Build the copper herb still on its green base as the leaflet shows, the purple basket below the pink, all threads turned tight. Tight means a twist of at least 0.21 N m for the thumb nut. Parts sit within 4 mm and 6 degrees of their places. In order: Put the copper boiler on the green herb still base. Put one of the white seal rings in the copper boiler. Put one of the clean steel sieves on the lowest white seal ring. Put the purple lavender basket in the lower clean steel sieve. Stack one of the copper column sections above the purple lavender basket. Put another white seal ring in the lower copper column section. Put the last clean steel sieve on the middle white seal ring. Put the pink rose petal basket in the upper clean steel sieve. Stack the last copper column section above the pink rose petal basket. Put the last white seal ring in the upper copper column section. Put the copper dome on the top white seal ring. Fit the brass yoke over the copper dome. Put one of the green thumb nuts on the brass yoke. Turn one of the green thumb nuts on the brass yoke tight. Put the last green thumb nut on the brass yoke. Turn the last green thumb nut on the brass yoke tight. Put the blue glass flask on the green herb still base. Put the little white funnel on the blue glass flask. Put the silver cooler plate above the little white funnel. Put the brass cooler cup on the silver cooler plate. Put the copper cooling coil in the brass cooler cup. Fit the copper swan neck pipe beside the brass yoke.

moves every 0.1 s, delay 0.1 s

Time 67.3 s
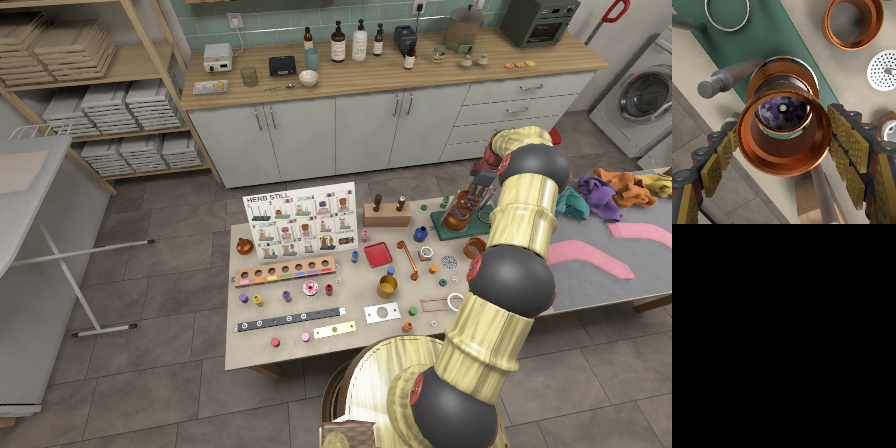C557 R630721426500600500463500407079e590598344

hold
hold
R499498499
R499498499
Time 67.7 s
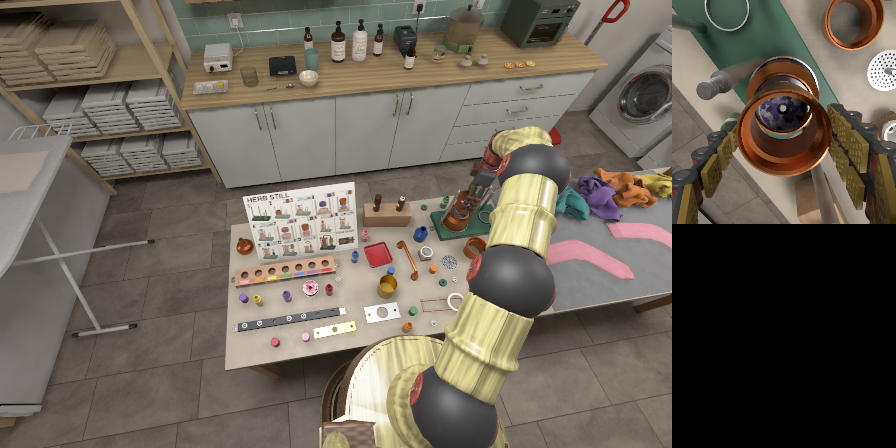C557 R630721426500600500463500407079e590599344

hold
R499498498
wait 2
R499499499
R500502498
R500507498
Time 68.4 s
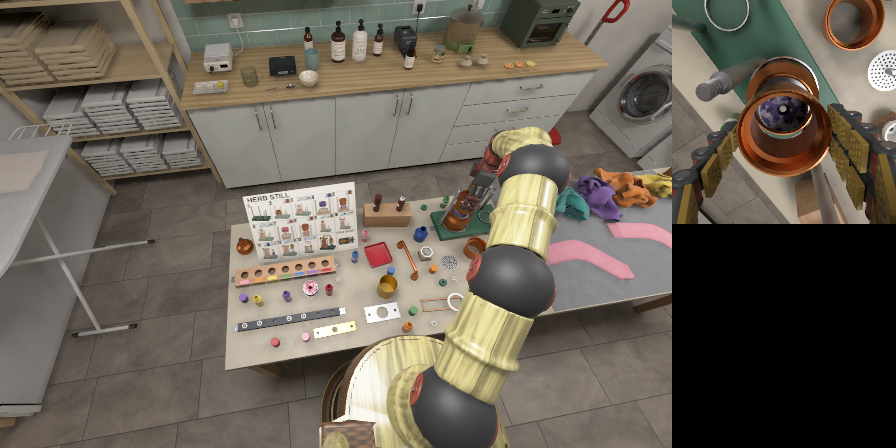C557 R631722426500600500463500407079e590600344

R499511498
R499513499
R499513499
R499510499
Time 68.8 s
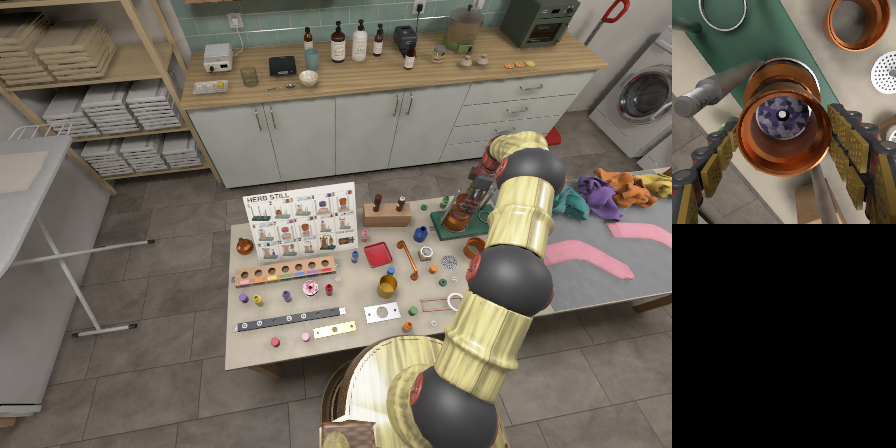C557 R631728426500600500463500407079e591604345

R499506499
R499502498
hold
hold
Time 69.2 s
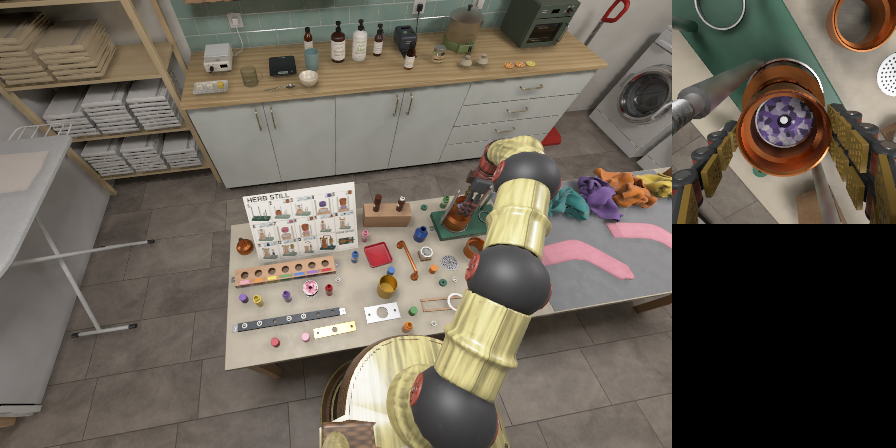C557 R631731426500600500463500407079e591605346

R499499498500500500515
hold
hold
hold
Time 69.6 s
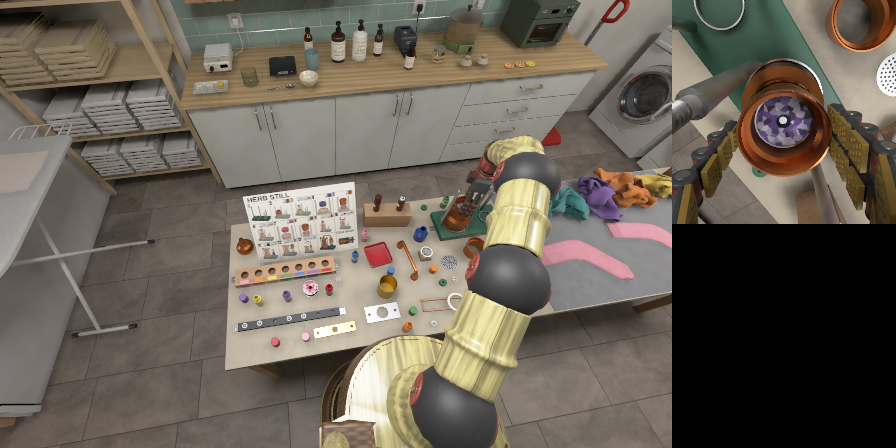C557 R631731426500600500463500407079e591605346

hold
R498498499
hold
hold
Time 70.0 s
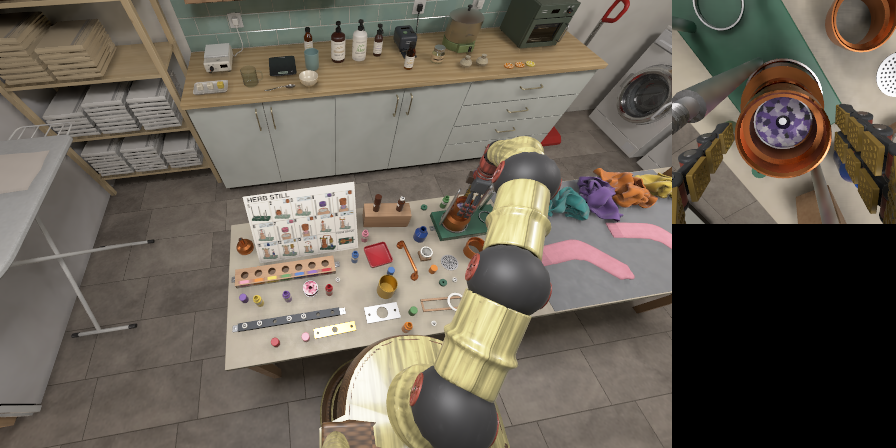C557 R631731426500600500463500407094e591605346

hold
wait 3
R499497498
hold
hold
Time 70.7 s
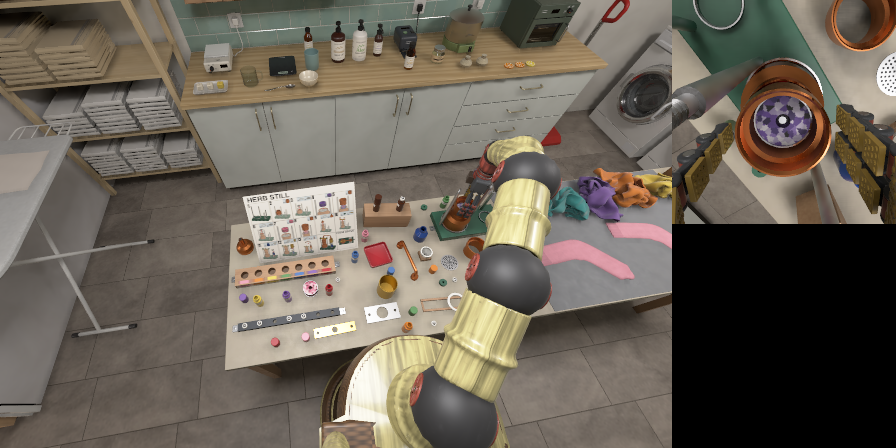C557 R631731426500600500463500407094e591605346

hold
R499487499
R499476498
R498465491500499500500
R496465481500497500500
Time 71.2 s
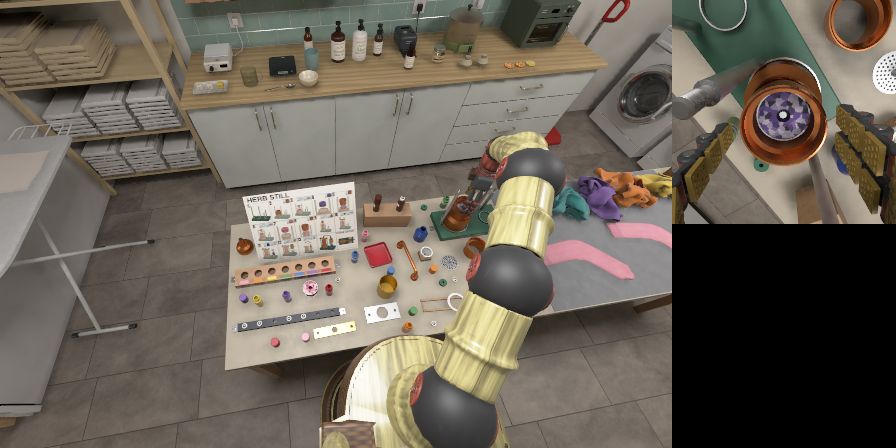C557 R630723424500600500463500407094e590599343

R494475469500496500500
R492491459500495500493
R491509451499494500500
R491518448499493500500
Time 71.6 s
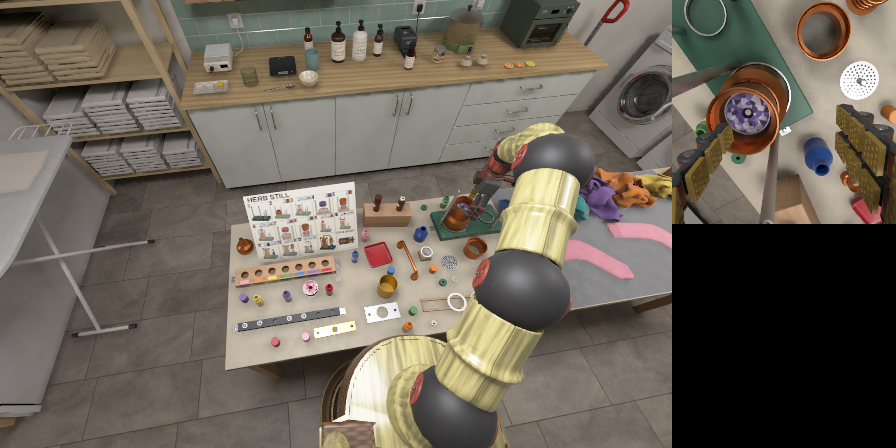C557 R628719410500600501470501405094e589585336

R490523446499493500500
R490523446500493500500
R490522446500493500500
R490522445499493500500
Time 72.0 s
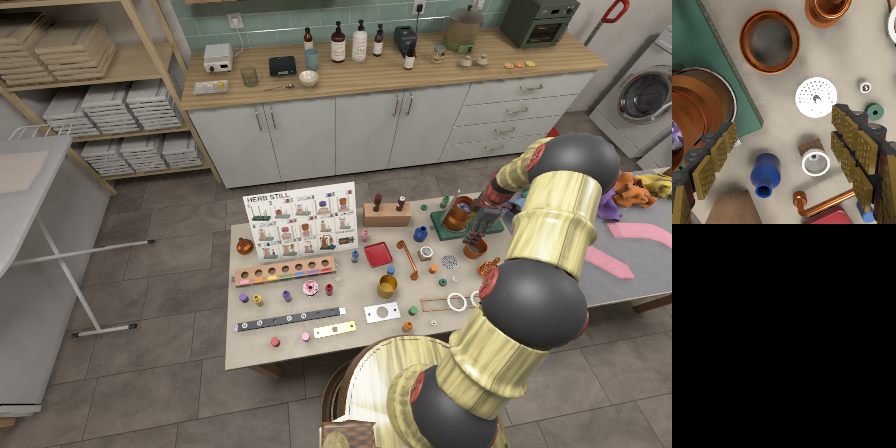C557 R624730388500600501480501402087e590580329

R490522445499493500500
R490523446499493500500
R490523446499493500500
R490522446500493500500
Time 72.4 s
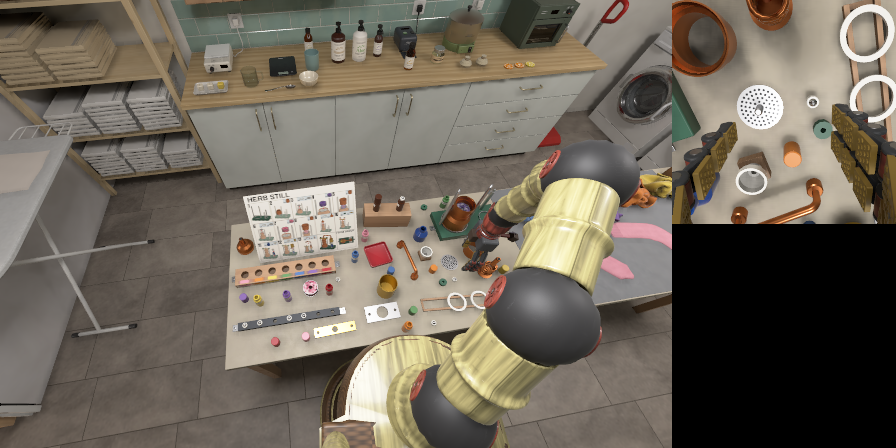C557 R621740366500600500490500400087e592579324

R490522446500493500500
R490523447499493500500
R491526452499494500500
R492528461500495500500
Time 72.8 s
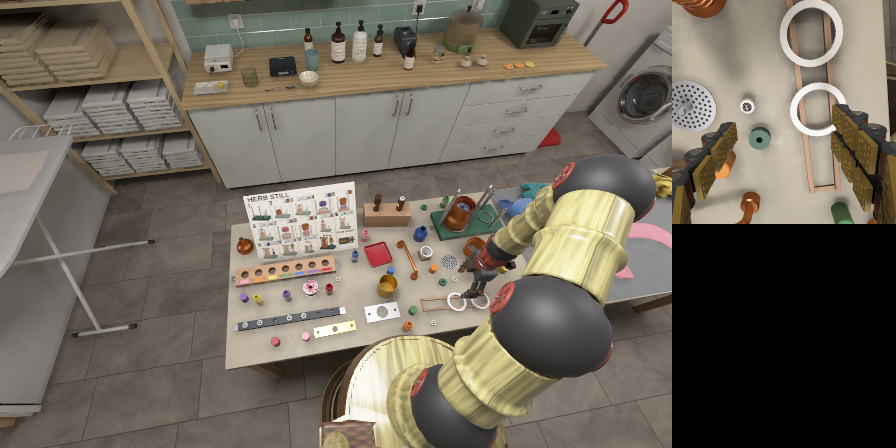C557 R617750346500600500500500400087e597582319

R495526475500497500500
R497521488
R498511496
hold
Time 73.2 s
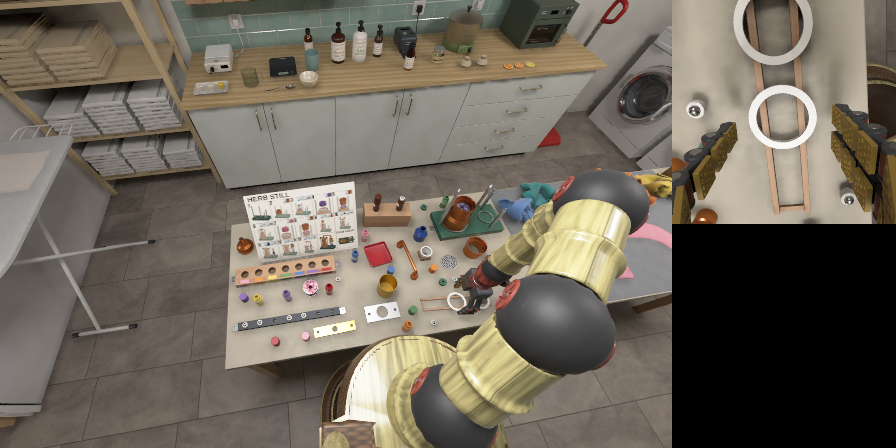C557 R615760339500600500503500400087e600589320

hold
R499498499
hold
hold
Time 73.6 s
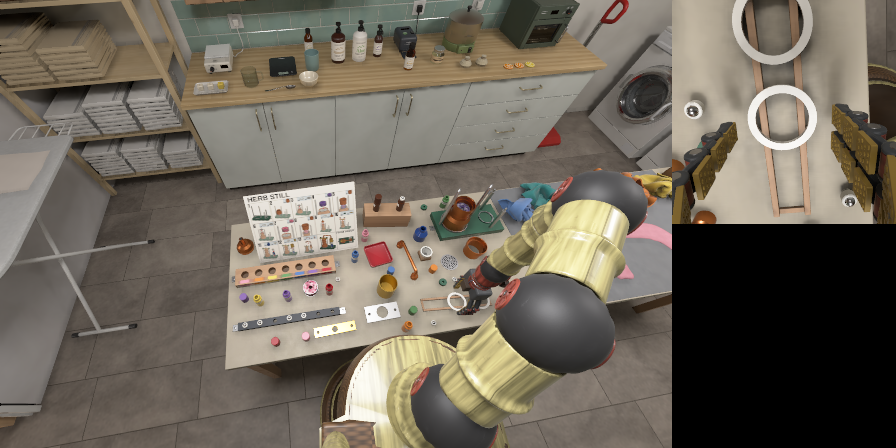C557 R616760339500600500503500400087e600589320

R500499500
R500499500
hold
hold
R499506499
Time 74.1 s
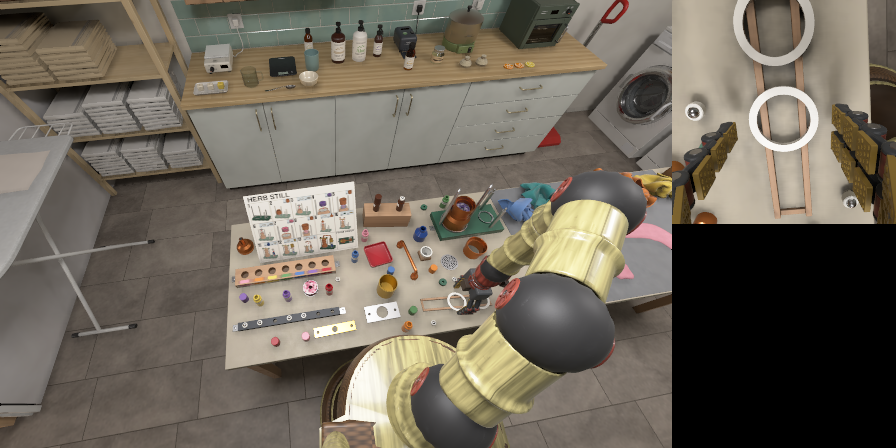C557 R616760339500600500503500400087e600589320

R499513499500499500500
R499514499
R499509500
R499504499
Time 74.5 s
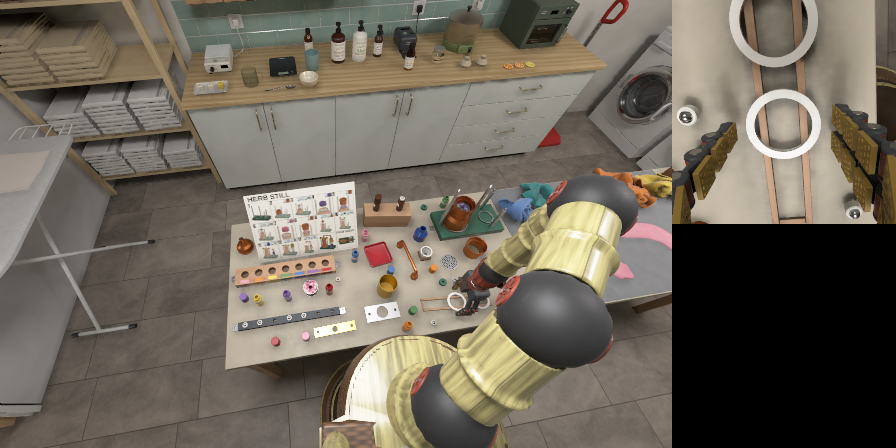C557 R616765339500600500504500400087e601594322

hold
hold
R499498499500500500472
hold
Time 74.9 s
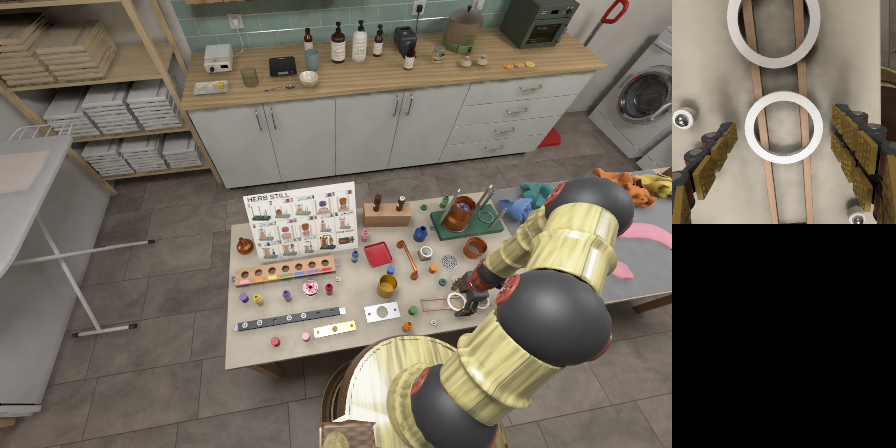C557 R616766339500600500504500400087e602595322

hold
R499499499
hold
hold
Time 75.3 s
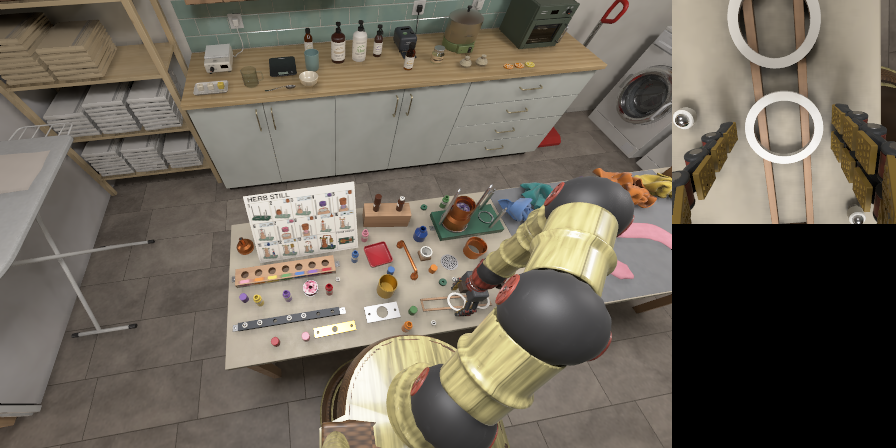C557 R616766339500600500504500400083e601595322

hold
hold
hold
hold
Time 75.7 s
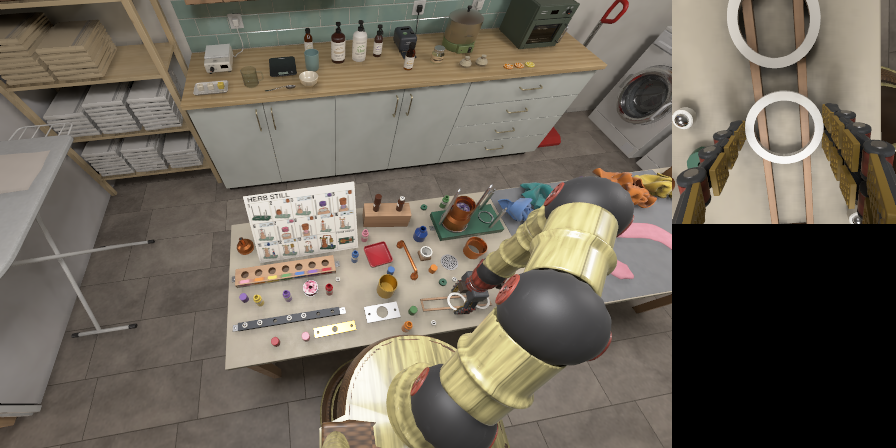C557 R616766339500600500504500400070e601595322

hold
hold
hold
hold
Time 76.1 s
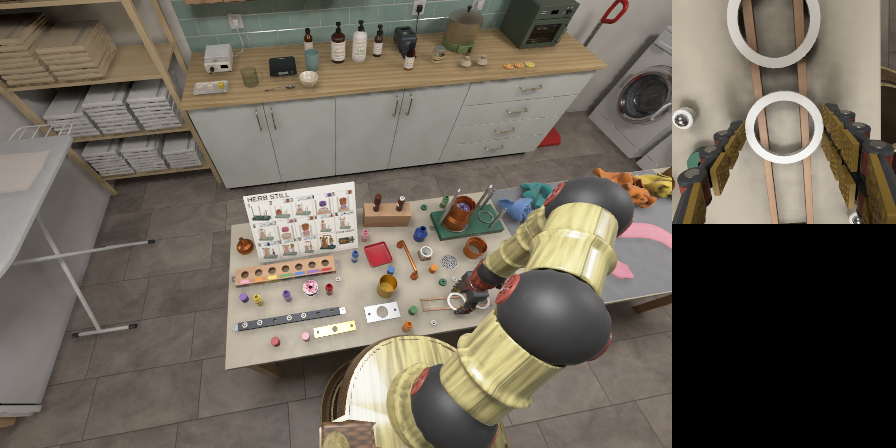C557 R616766339500600500504500400070e601595322

R499488500
R500476503
R502464513
R504458524
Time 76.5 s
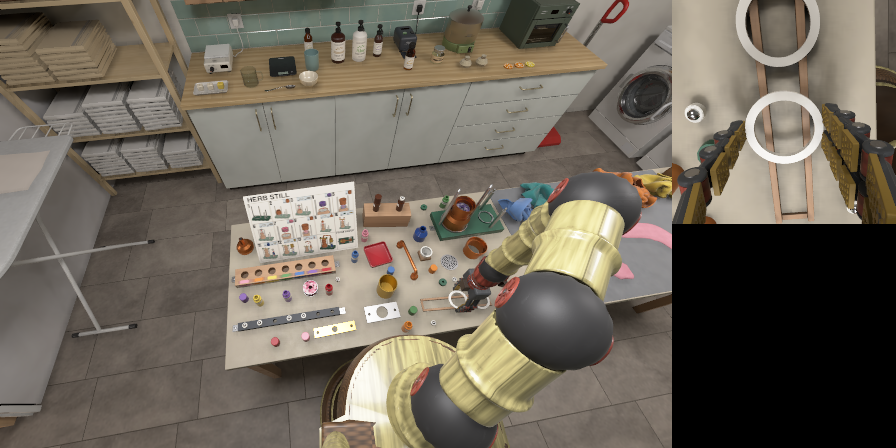C557 R616758341500600500504500400070e599588320

R506460538
R507467547
R508473551
R509474552
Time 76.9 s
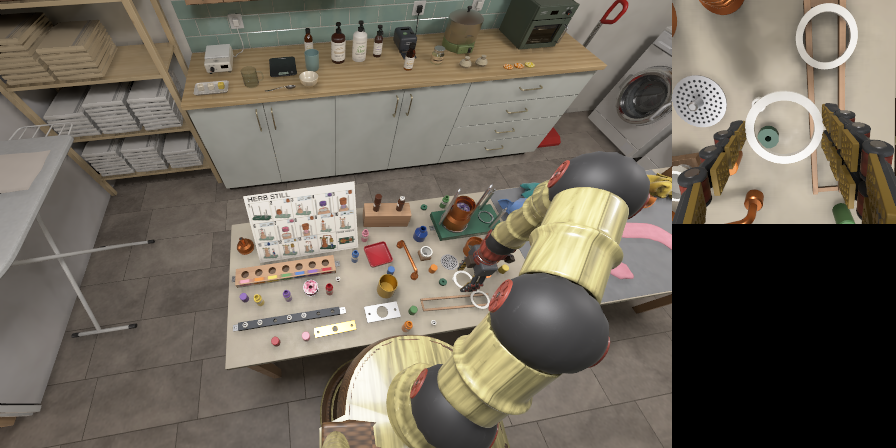C557 R619744360500600499504499400070e594581323

R509474551501499500500
R508473551
R507473551
R508473552
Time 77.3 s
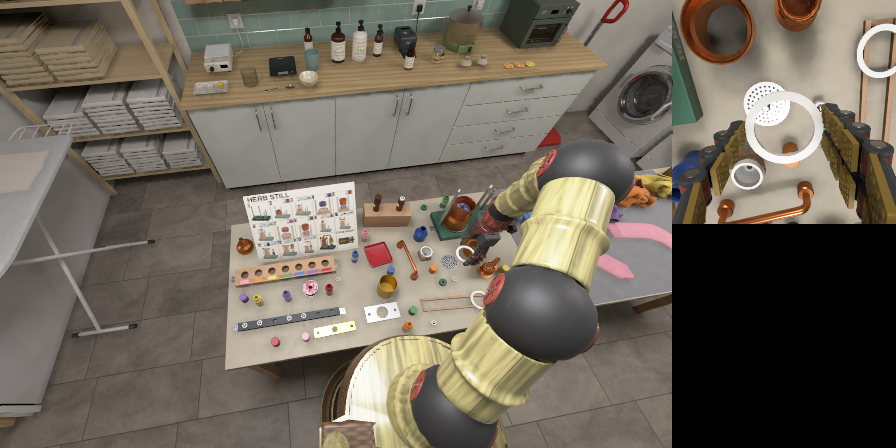C557 R623734381500600500504500400070e590580328

R508474551
R508475552
R508481553
R508489554501499500500
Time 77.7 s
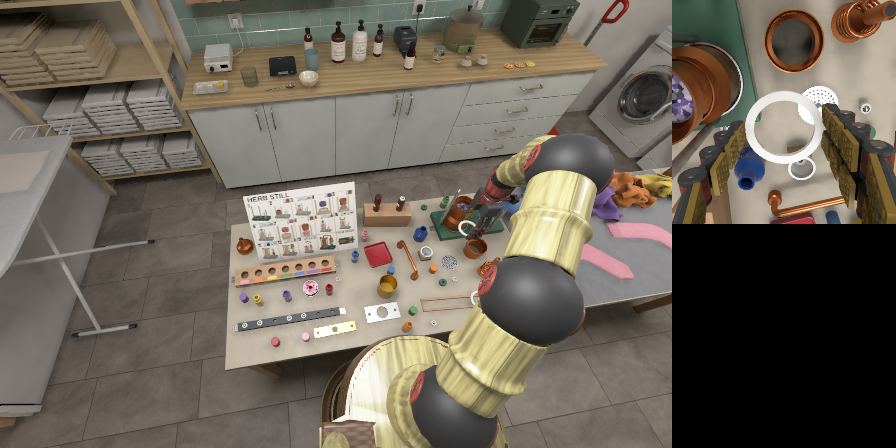C557 R627724403500600499505499400070e590585334

R508495553
R508496551
R506497539
R503497525
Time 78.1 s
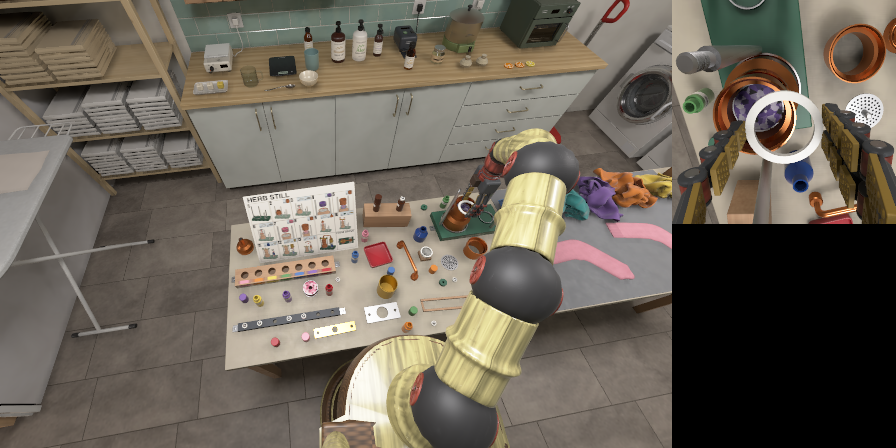C557 R630723423499600499505499400070e590598343

R501497511
hold
hold
hold
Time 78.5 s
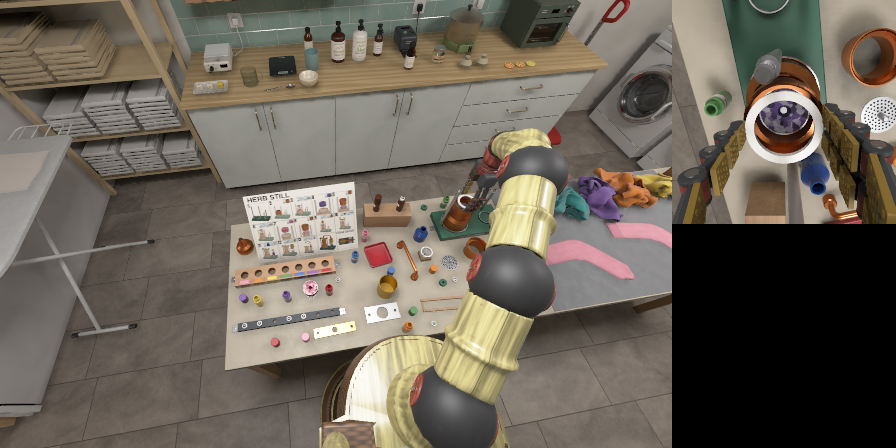C557 R631723426500600500505500400070e590600344

hold
R500502499
R501504499
R500504499500500499500
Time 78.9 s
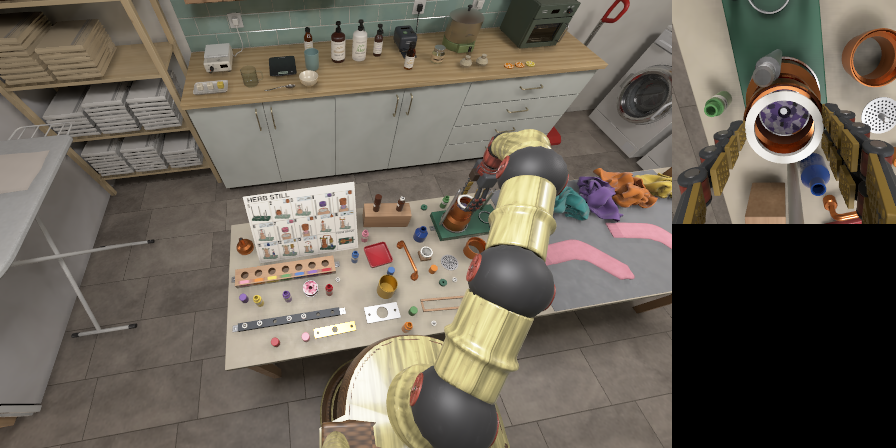C557 R631724426500600500505500400070e591601345

R499502499
Re502507507
R499499498
hold
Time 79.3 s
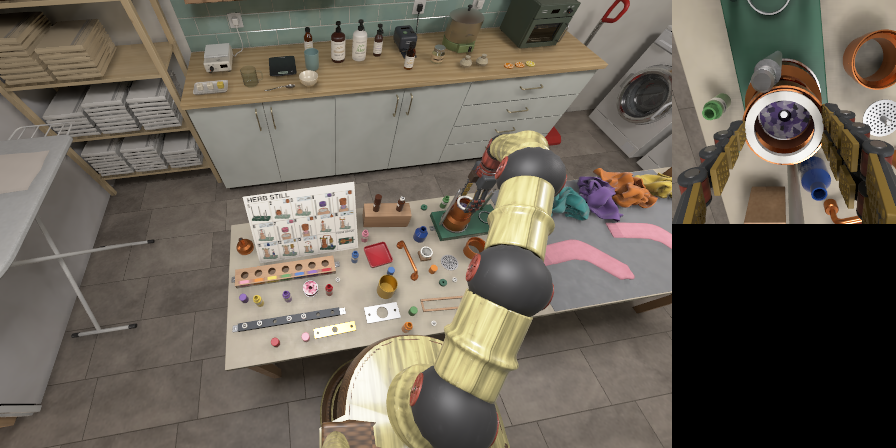C557 R631725426500600500505500400070e591601345

hold
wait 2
R498498498
R498498497
hold
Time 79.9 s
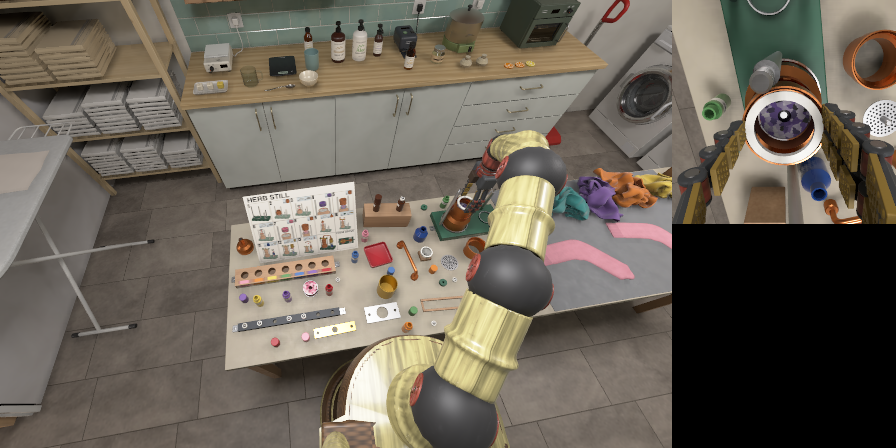C557 R631726426500600500505500400070e591601345

hold
hold
R499498499500500500513
hold
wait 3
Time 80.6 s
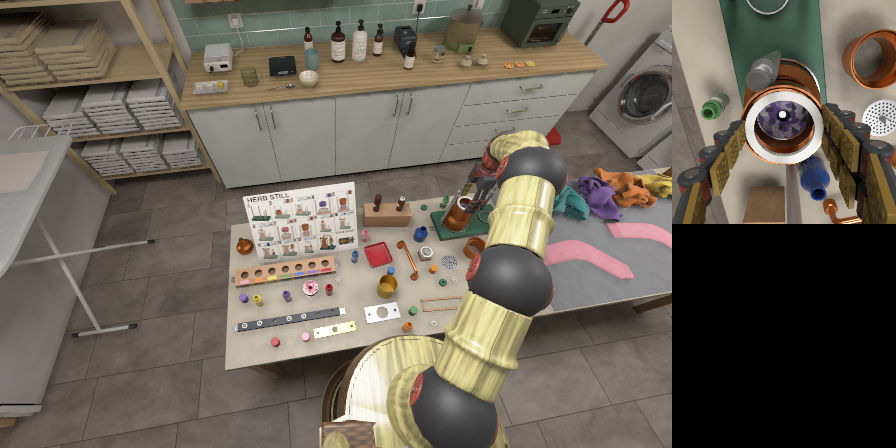C557 R631726426500600500505500400074e591601345

hold
hold
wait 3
R499488498
R498478495
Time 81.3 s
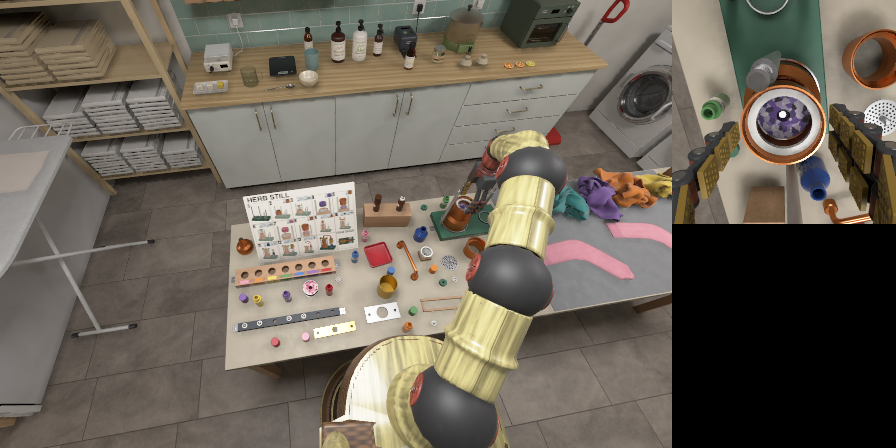C557 R631725426500600500505500400083e591600345

R495470485500503500500
R492474473500505500460
R490487463500507500460
R489504457500509500460
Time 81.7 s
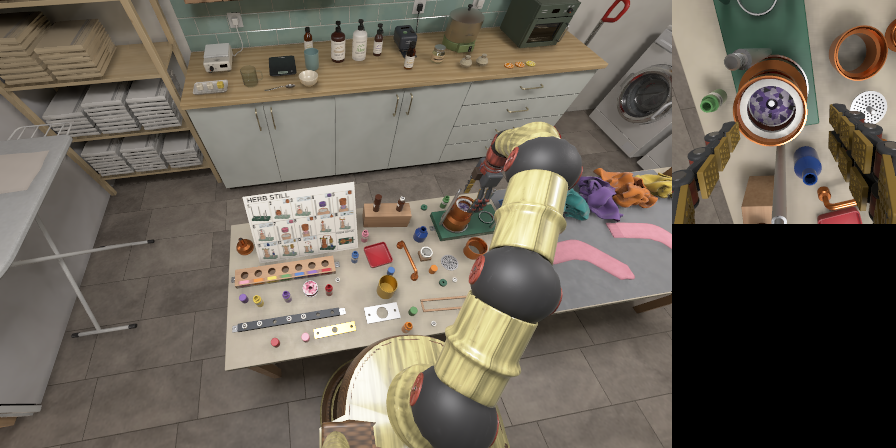C557 R629716419501600501501501400083e589587338

R487518453499510501500
R487525453499510501460
R488531456499509500460
R489535461499508500461
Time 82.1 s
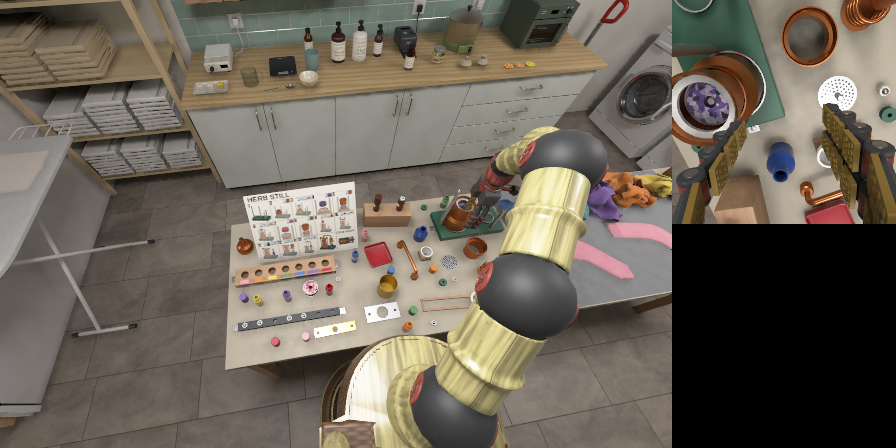C557 R624724401500600500486500401063e589582333

R490541467499507500500
R491546471500506500500
R492548473500505500500
R493543476500505500500
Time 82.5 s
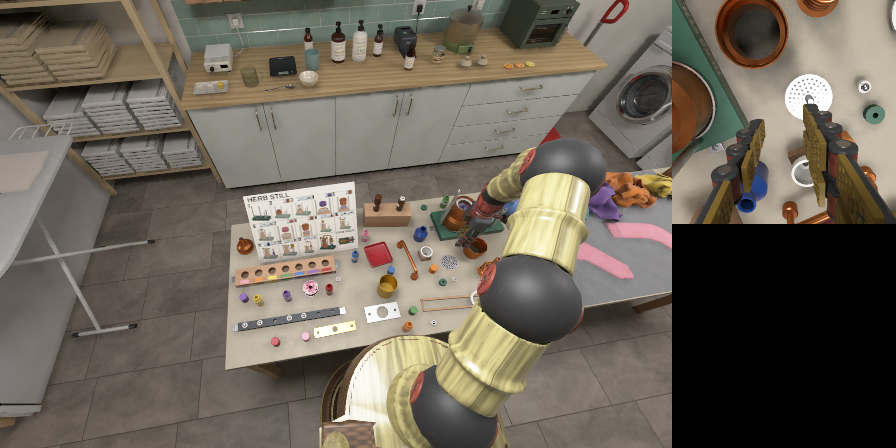C557 R621743388500600500477500403028e591590334

R495532481
R496521487500502499500
R497509493
R498502497
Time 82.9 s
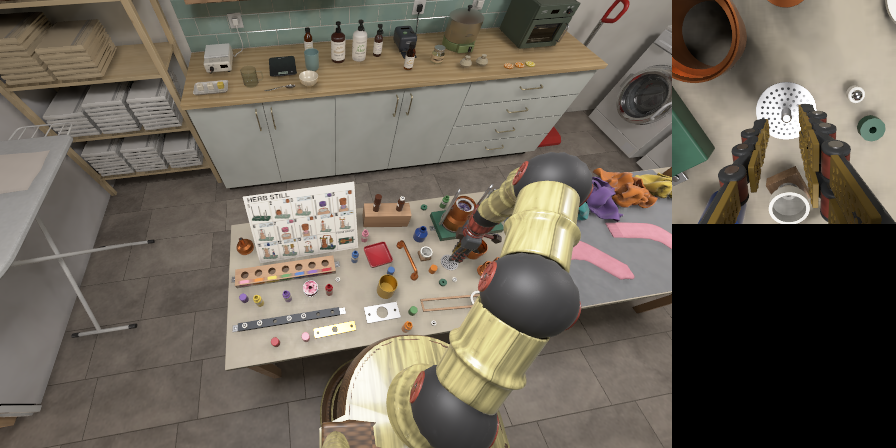C557 R619756381500600499473499404028e592596336

hold
hold
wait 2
R500497500
hold
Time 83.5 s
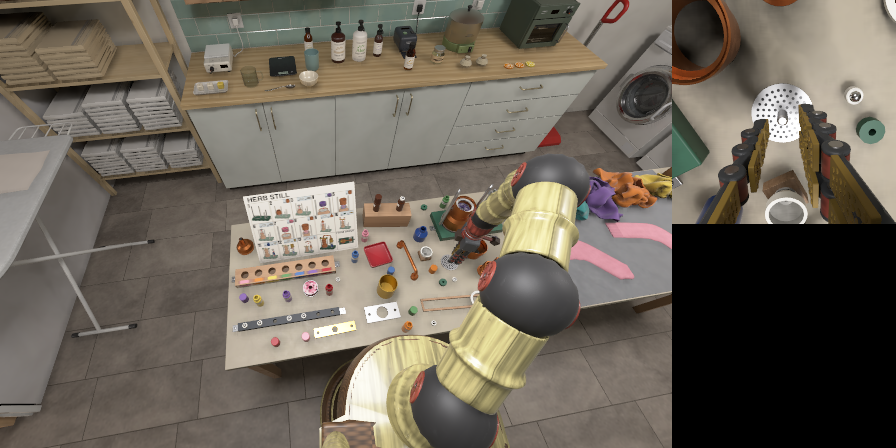C557 R619756381500600499473500404028e593596336

hold
hold
R498506499501501500500
R497513500
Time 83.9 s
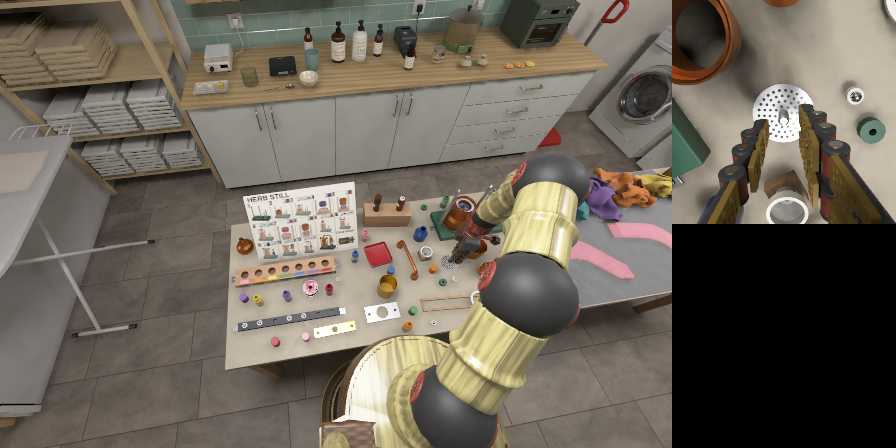C557 R619757382500600500472500404028e593597336

R497517499
R499515500
R499513499
R499509499
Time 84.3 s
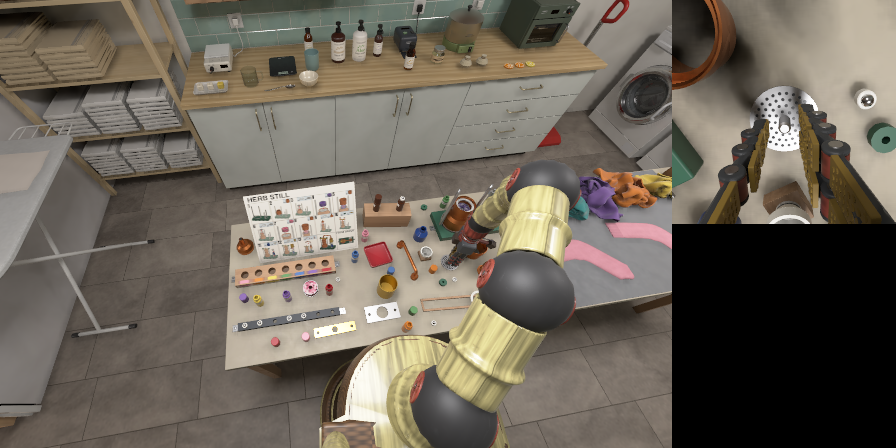C557 R619764381500600500472500404028e594603338

R499504498
hold
hold
R499498499500500500472
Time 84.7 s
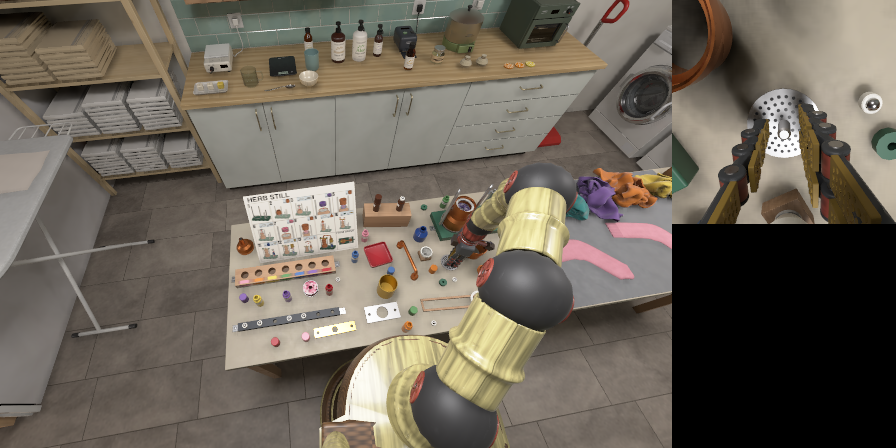C557 R619766381500600500472500404028e594604338

hold
hold
hold
hold
hold
